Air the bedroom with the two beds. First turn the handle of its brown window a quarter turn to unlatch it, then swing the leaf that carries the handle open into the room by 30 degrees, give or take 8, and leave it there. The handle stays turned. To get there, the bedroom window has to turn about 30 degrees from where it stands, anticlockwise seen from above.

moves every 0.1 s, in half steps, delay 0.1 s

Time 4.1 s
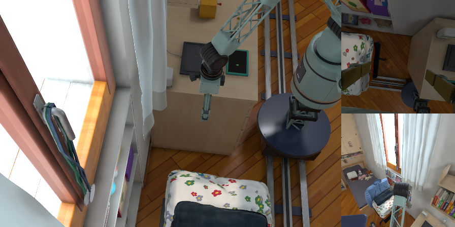C560 R546864476500600500511500599176e617691510

hold
B500503502
B500512506
B500525512
B500537519
B501547524
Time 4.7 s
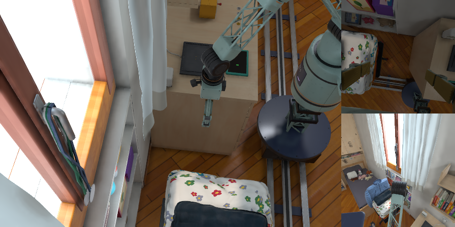C560 R547864466500600499509501600176e617690504

B502554528
B503560530
B504563532
B506562532
B507559530
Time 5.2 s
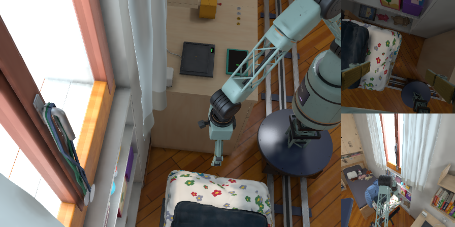C560 R554864417500600500498500600176e619690465

B508553527
B508546524
B506536519
B505525513
B503512507
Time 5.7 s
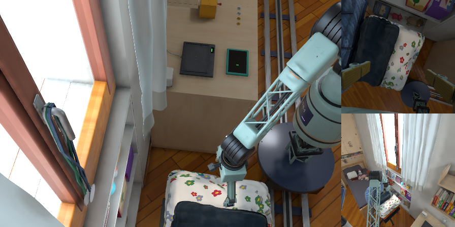C560 R560864381500600501490499599176e622691429

hold
hold
hold
hold
hold
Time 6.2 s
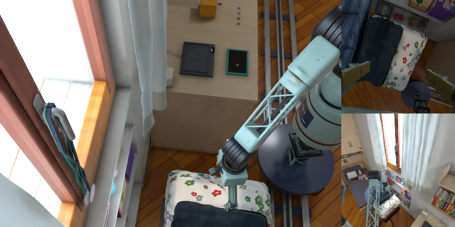C560 R561864376500600500489500599176e622691425

hold
R490478495500500506460
R481454490499502511460
R471424485502502517460
R460410481501502523460
R455398478501502526460
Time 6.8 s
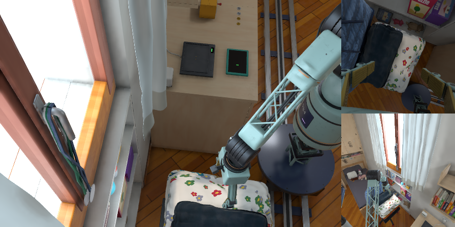C560 R557855374493600500490499599147e627686427

R455396478501504526460
R455398475501504526460
R455396475501502526460
R455396478501502526463
R455396478501502528500
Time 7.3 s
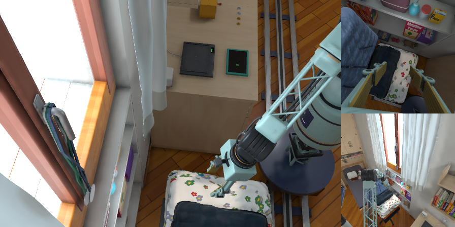C560 R546828369472596500493497600075e640677433

R455398478501504528500
R456396477501504528500
R454398477501502528500
R455396475501502528500
R455396478501504528500
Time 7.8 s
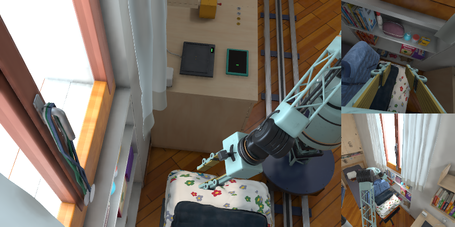C560 R534800363452587501496496600053e649672436

R454398477501504528500
R456396477501502528500
R455396478501502528500
R455396478501504528500
R454396477501504528500
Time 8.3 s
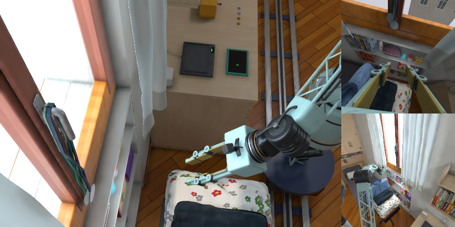C560 R522773357434575503499495600053e654670437

R455396475499502530500
R454396477499502530500
R455396478499504530500
R454396477502504530500
R455396478502502530500
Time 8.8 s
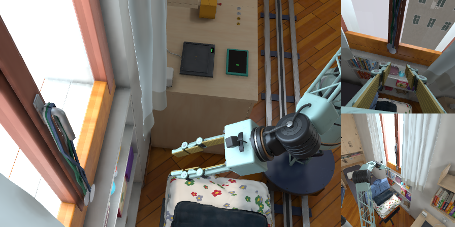C560 R511746351419559505503496600053e655671435

R456396477500502531500
R456396477500502531500
R455398475500502531500
R454398477500502531500
R454394477500502531500
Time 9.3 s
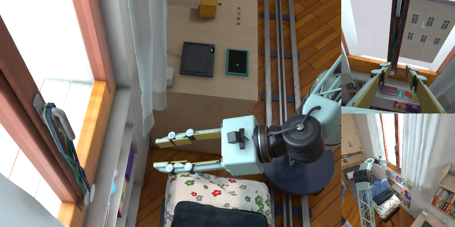C560 R499718346409540507506496600053e652673430

R456396477499502530500
R454396477500502531500
R455396478499502533500
R455400478500502531500
R460408481501502528500
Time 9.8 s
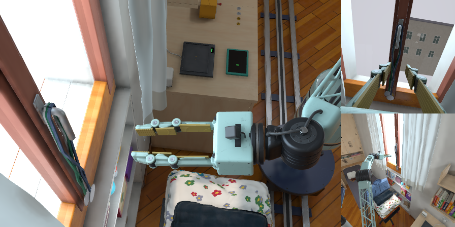C560 R488691340402519510510498600053e646679422

R466422482501502526500
R474442485501500523500
R481458490500500518500
R489476496500500513500
hold
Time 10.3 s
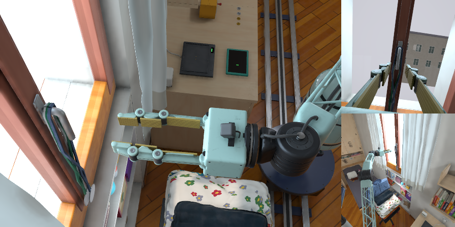C560 R480672336401503512512500599053e640686415

hold
hold
hold
hold
hold
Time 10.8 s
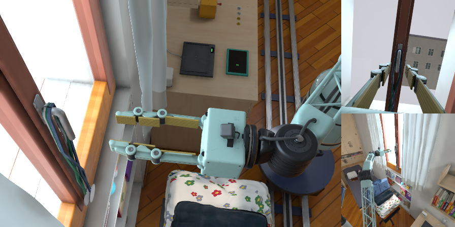C560 R480671336401500512512500599053e640686415

R499502498
hold
hold
hold
R481504503
R461508507
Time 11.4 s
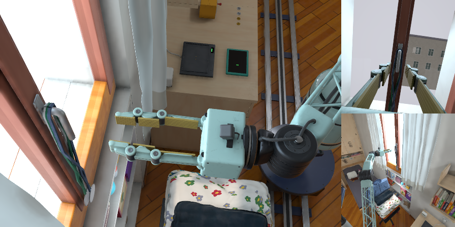C560 R480671336401500512512500599053e639686415

R437516509
R430512510500498503500
R424510510
R425508511
R438504508
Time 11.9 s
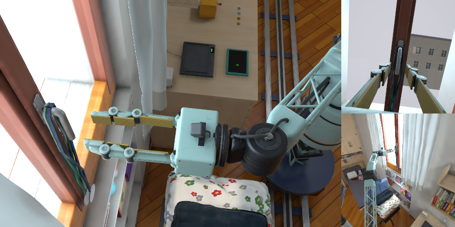C560 R464674338401501512512500599053e629694412

R451500505
R469498503
R479500503
R490498501
hold
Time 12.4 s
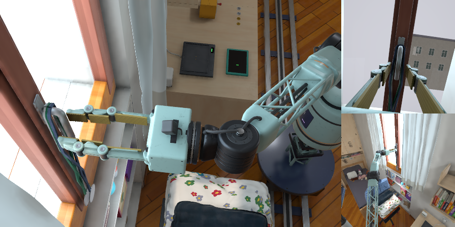C560 R452675340401501511511500599053e619702410

hold
hold
hold
hold
R501498502
R501496502
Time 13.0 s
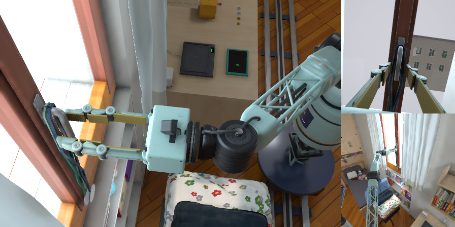C560 R452675339401500511511500599053e619702410

hold
hold
hold
R500500497500500500460
R500500497500500500460
R500500497500500500460
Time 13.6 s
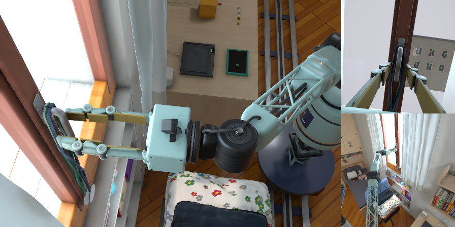C560 R452674339401500511511500599049e619702410

R500500503503500500460
R499500508514500498470
R502500517529500496500
R503498521536500496500
R502496524540502495500
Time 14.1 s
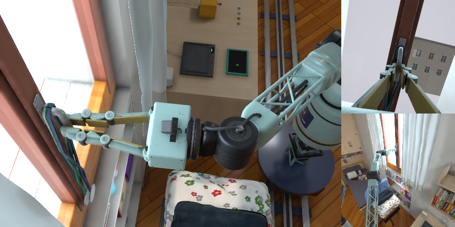C560 R453674341401500510510487599015e620700411

R502494524541502496500
R502492524541502496500
R501490523539504496500
R503490521539504496500
R501488520540504497500
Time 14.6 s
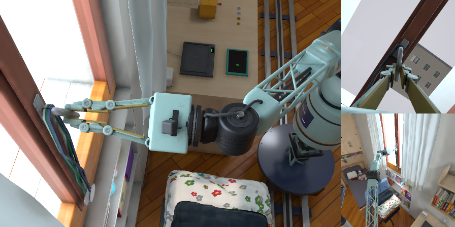C560 R453672347400500509508452587014e623695417

R501486520540504497500
R502484517540504497500
R502484517540504497500
R502482517538504499500
R502482514538504499500
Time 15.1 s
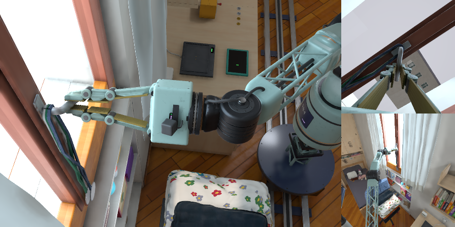C560 R454668352400502510505423564015e624692420

R502480514540502500500
R502478511541502499500
R501478510540502500500
R499476508540502500500
R499476508541502502500
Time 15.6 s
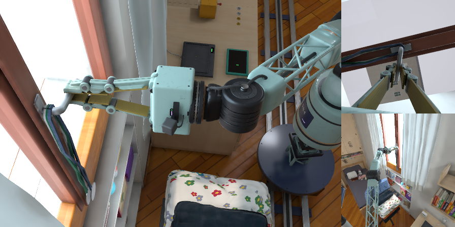C560 R454663355401503510501406533015e625691422

R500476506541502502500
R500478503534502503500
R498482501527502503500
R504490502517500504500
R513494502508496503500
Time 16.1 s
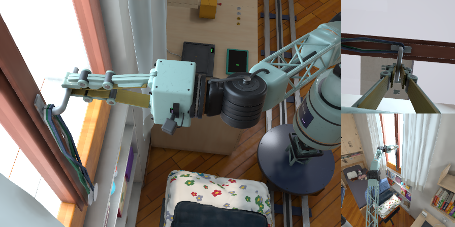C560 R454658356401502511498400504015e623692421

R527496503503492503500
R542496506503486500500
R560496509502482499500
R571498512500480494500
R577498516500480494500
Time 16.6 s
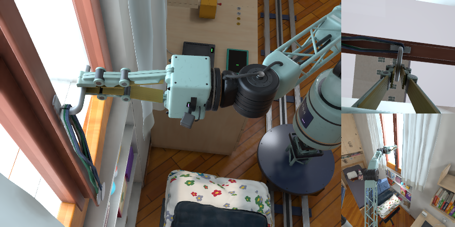C560 R464658357400497500503400502015e634681431

R577498519500480494500
R575498523499482496500
R573498524499482496500
R573498527500484497500
R570498529500484497500
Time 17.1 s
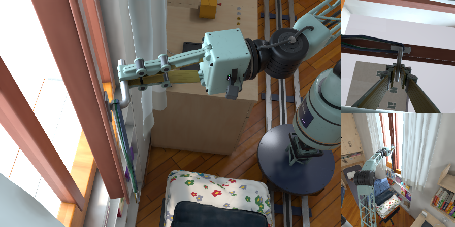C560 R482658362402499480500400502015e657664453

R566498530500486497500
R557498530500488497500
R548498525499492498500
R540498521499494498500
R527498516500498500500
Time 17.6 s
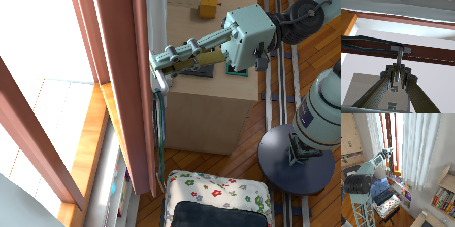C560 R499658370408500461499400501015e673657469

R520500511500500500500
R510500505
hold
hold
hold
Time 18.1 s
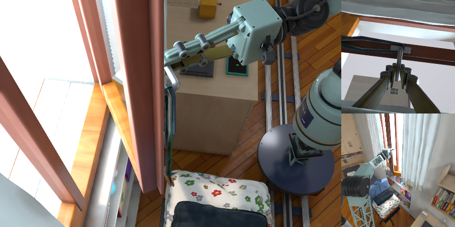C560 R503658372409501459499400501015e678656473

R500500500500502500538
R503500500
R508500503
R516498507
R533498517
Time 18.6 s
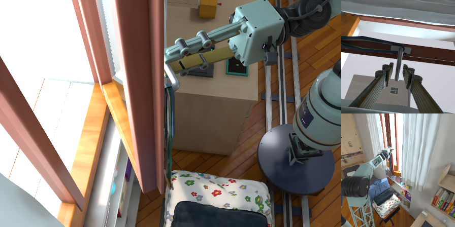C560 R504658372409501460499400501042e679655473

R548500522
R560500527
R560502527
R548502522
R533502517
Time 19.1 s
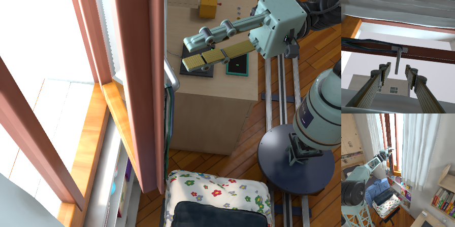C560 R518657378408500460500400501053e690653481

R515504508
R504504505
hold
hold
hold
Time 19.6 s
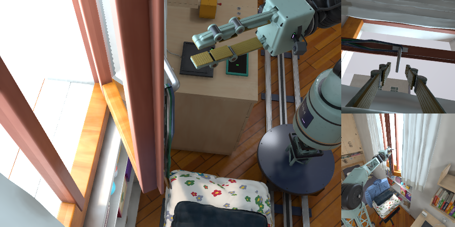C560 R521658380408501460499400501053e694653484

hold
hold
hold
hold
hold
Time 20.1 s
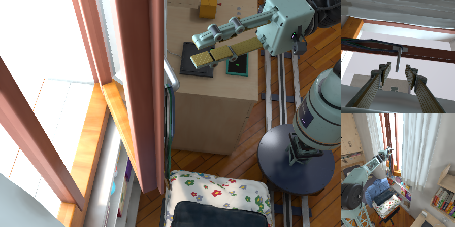C560 R521658380408501460499400501053e694653484

hold
hold
hold
hold
hold
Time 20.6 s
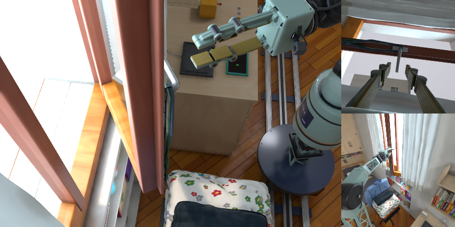C560 R521658380408501460499400501053e694653484

hold
hold
hold
hold
hold
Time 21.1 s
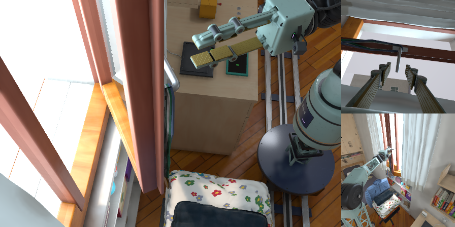C560 R521658380408501460499400501053e694653484

done
